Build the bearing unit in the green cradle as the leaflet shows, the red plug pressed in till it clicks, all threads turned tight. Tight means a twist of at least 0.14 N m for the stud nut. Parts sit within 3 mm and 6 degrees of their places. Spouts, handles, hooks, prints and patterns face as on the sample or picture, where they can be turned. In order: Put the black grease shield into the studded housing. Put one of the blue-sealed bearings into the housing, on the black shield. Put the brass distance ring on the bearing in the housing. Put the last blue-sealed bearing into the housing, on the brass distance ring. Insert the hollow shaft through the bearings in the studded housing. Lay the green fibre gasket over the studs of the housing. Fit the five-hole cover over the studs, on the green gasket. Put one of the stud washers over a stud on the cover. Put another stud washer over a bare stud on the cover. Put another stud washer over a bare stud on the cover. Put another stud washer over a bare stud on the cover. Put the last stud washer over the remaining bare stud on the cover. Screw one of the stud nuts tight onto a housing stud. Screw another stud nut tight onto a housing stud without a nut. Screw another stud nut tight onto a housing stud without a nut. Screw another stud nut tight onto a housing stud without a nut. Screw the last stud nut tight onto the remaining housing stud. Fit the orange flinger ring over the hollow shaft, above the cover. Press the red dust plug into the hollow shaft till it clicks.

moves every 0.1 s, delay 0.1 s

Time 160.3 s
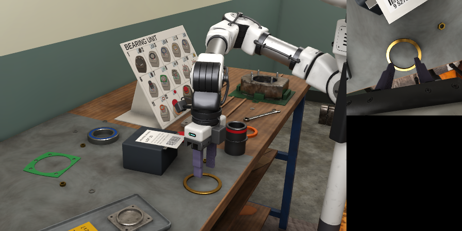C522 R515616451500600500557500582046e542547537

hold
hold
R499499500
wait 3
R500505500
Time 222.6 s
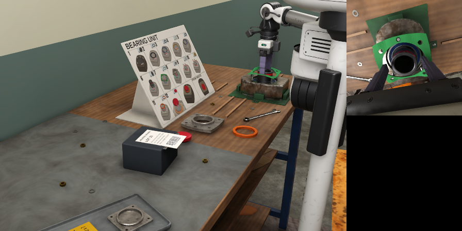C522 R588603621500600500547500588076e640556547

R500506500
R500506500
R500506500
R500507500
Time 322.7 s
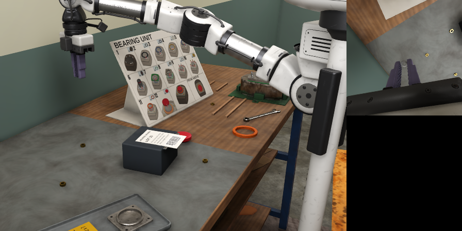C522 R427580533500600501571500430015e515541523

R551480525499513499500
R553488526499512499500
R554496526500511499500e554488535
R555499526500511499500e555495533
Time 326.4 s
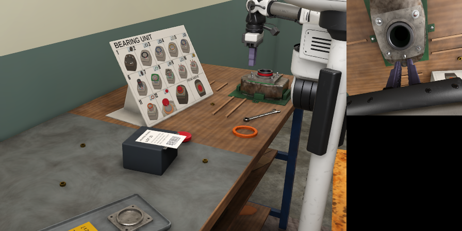C522 R576597627500600500458500409015e627546553

R501506499
R500506500
R500506500
R500506500
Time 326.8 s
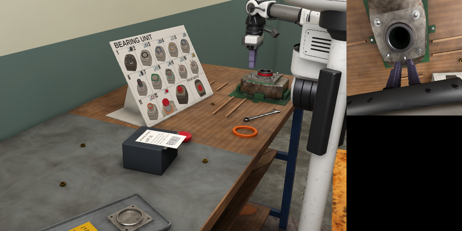C522 R576600627501600500459501409015e627547553

R500506500
R500506500
R500506500
R500507500
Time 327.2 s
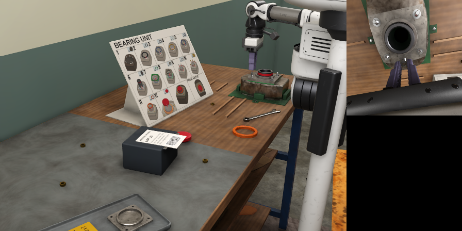C522 R576602627501600500458501409015e627548553

R500506500
R500504500
R500503500
R500503500
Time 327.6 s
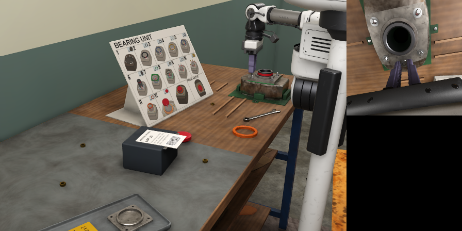C522 R576604627501600500458501409015e628549553

R500504500
R500504500
R500504500
R500503500
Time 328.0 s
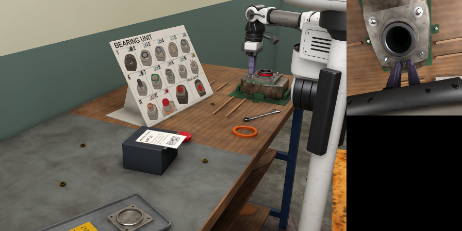C522 R576606627501600500458501409015e628550553

R500503500
R500504500
R500504500
R500504500
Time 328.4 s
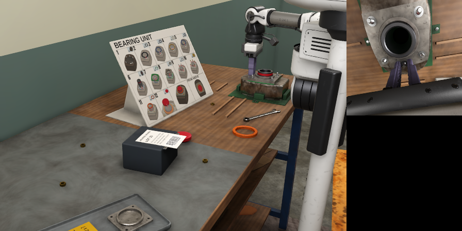C522 R576607627501600500458501409015e628550554

hold
R500500500
hold
hold
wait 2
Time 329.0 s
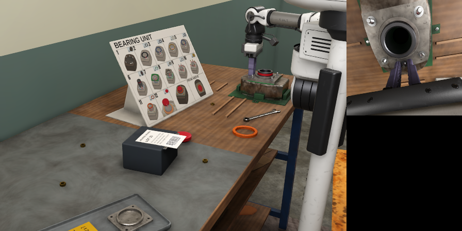C522 R576607627501600500459501409015e628550554

hold
R500500500500500500510
R500500500500500500506
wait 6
R500492500
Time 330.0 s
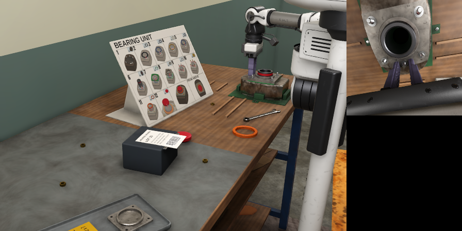C522 R576607627501600500458501409021e628550554

R499484500
R497479498500497500500
R495481496500493500503
R491485492500488500500
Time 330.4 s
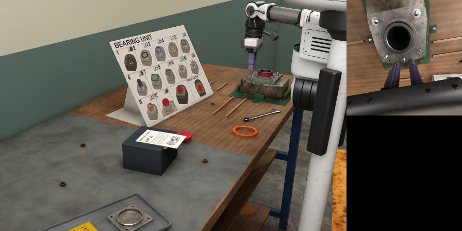C522 R575601627501600500461501408021e627548553

R488489490500484500500
R486493488500481500500
R485496487500480500500
R484498487500480500500
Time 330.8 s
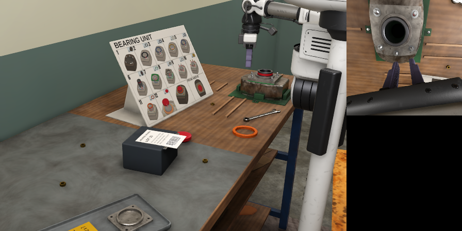C522 R571597622501600501483501402024e627546553

R484500486499480500500
R484501487499480500500
R484502487500480500500
R484503487500480500500
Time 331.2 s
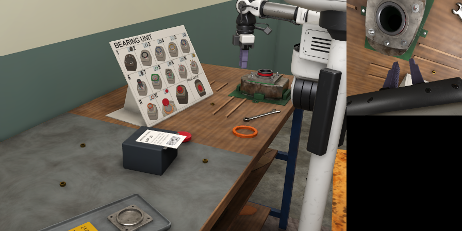C522 R564597617501600500511500401024e627546553

R484503487500480500500
R485504487499480500500
R485504488500480500500
R485506488500480500500
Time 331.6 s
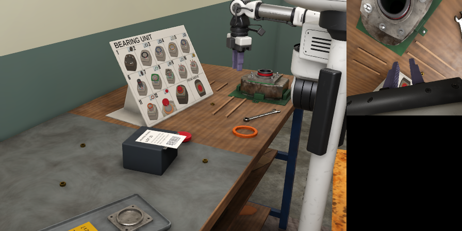C522 R558598612501600500538500407024e626547553

R485506488500480501500
R486507488499480501500
R486507488499480500500
R486508488500480500500
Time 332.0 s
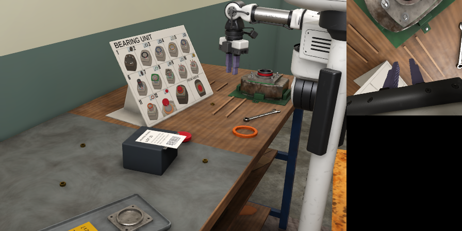C522 R552600607500600500562500422024e625549555

R486509488500480500500
R487510489500480500500
R486510489500480500500
R487511489500480500500
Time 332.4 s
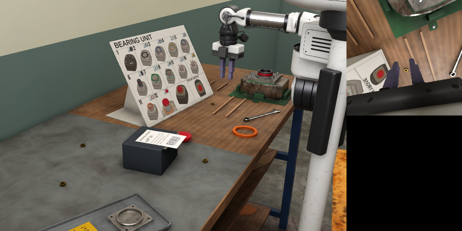C522 R546604603501600500581500442024e624551556

R487511489500480500500
R487512490500480500500
R487513490500480501500
R488514490500480501500
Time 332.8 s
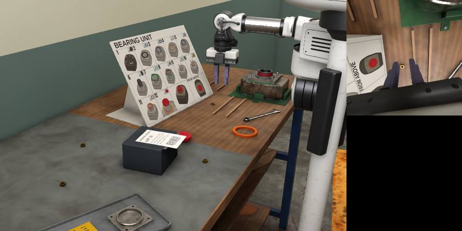C522 R541609598500600500594500467024e622554558

R488514490500480500500
R488514490500480500500e494512505
R488514490500480500500
R488514490500480500500
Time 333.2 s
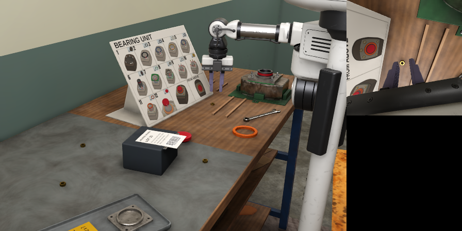C522 R536614594500600500600500495024e620558559

R489513490500481500500
R491510493500486500500
R495506496500491500500
R497503498
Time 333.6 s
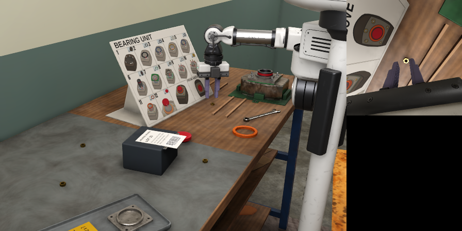C522 R532619591500600500598500518024e618561561

hold
hold
hold
R504505499500499500500
R506511499
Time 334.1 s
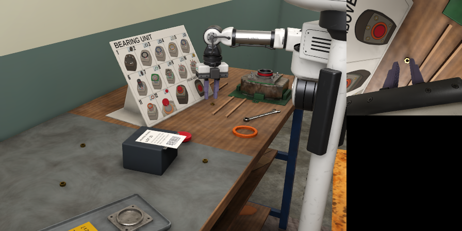C522 R532620591500600500598500520024e617561561

R506515499500499500500
R503513500
R501508500
hold
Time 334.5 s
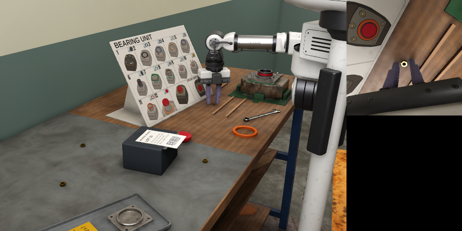C522 R534625590500600500598500521024e619564561

hold
R500500500500500500486
hold
hold
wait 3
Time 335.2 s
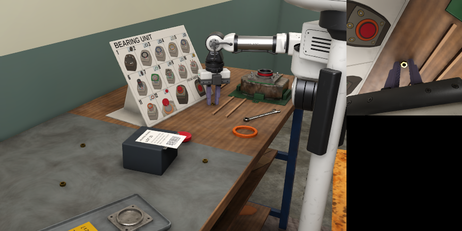C522 R534625590500600500598500521013e619564561

hold
R500500500500500500497
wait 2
R501492500500499500500
R502485500500497500500
R506480502500493500500
R511480503500489500500
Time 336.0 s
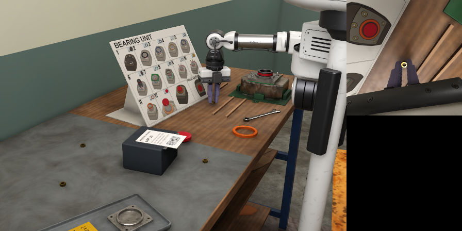C522 R534621590500600500597500524012e620562560

R516481504500485500500
R518482505500482500500
R519484506500481500500
R520485506500481500500
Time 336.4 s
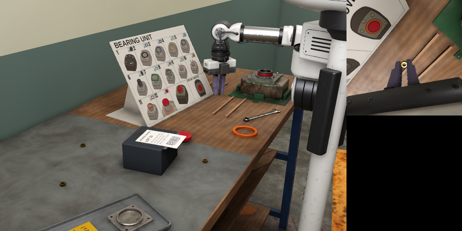C522 R539615592500600500591500541012e623560558

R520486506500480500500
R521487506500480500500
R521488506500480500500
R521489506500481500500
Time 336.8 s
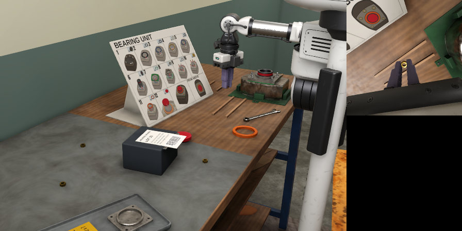C522 R548609594500600500576500564012e629558555

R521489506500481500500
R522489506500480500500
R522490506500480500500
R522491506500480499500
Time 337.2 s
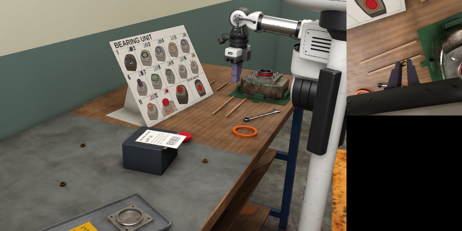C522 R556604597500600500556500583013e634558552

R522492507500481499500
R522493507500481500500
R523494507500480500500e511496491
R523494507500480500500e511489489
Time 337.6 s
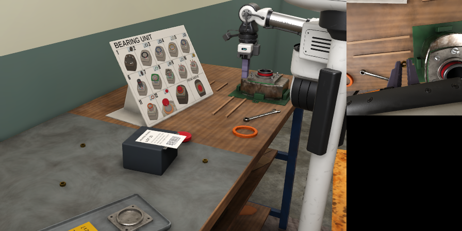C522 R565601599500600500532500595012e638558549

R523494507500480500500e511491489
R523495506500481500500e510497491
R524496507500480500500
R524497507500480500500
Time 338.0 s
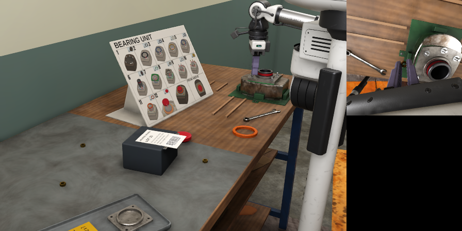C522 R575599602500600500505500600012e643555545

R524498507500480500500e509495490
R524498507500481500500e508489489
R524498507500481500500e508492490
R523499506500482500500
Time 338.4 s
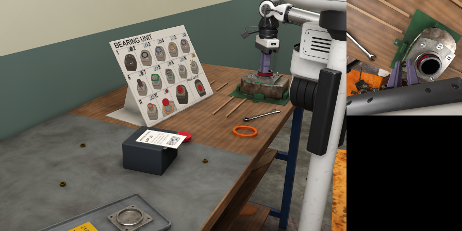C522 R584598605500600500477500597012e646554541

R518500505500486500500
R512500504500491500500
R505500502
hold
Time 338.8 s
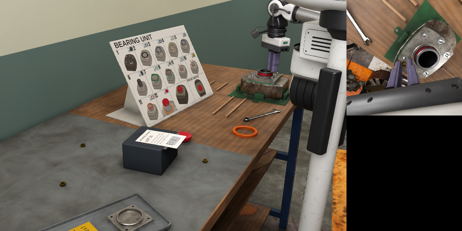C522 R592597607500600499459500591012e649554539

R500500500500500499500
hold
hold
R499502500
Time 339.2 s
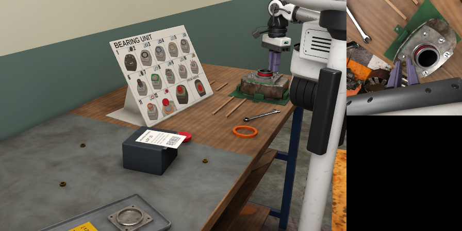C522 R592597607500600499457501590012e649554539

R499504500
R499505500
R499506500501500500500
R500506500
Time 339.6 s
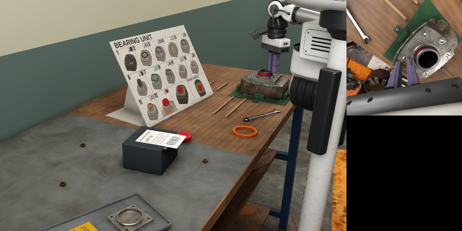C522 R592599607500600499458501591012e649555539

R500506500
R500506500
R500506500
R500506500
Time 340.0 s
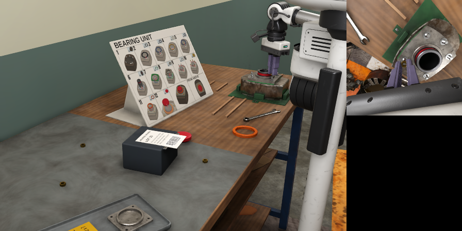C522 R592601607501600500457500591012e649556539

R500506500
R500505500
R500505500
R500504500
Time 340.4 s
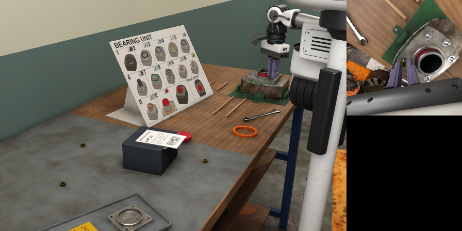C522 R592603607500600500457500591012e650557539

R500504500
R500504500
R500504500
R500505500
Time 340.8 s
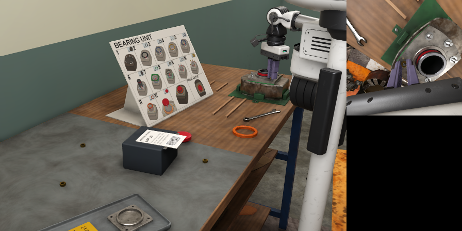C522 R592605607500600501458500591012e650558539

R500506500
R500500500
hold
hold
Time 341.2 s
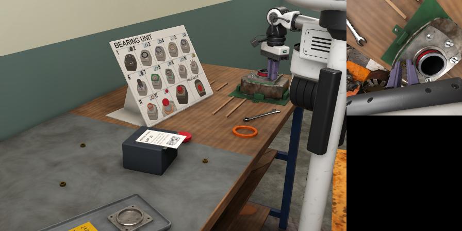C522 R592605607501600500457500591013e650558539

hold
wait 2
R500499500500520500500
R500499500500541500500
R500499500500553500500
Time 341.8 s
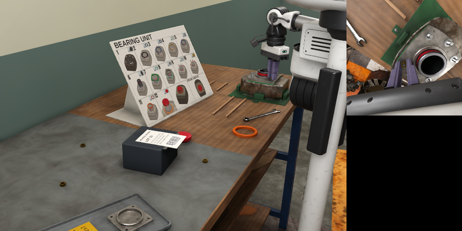C522 R592605607501600500473500596012e650557539

R500499500500554500500
R500499500500554500500
R500499500500553500500
R500499499500553500500
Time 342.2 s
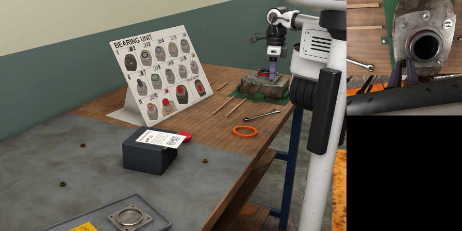C522 R592605607501600500537500593012e649554538

R500499499500554500500
R500499499500554500500
R500499499500553500500
R500499499500553500500e499492498
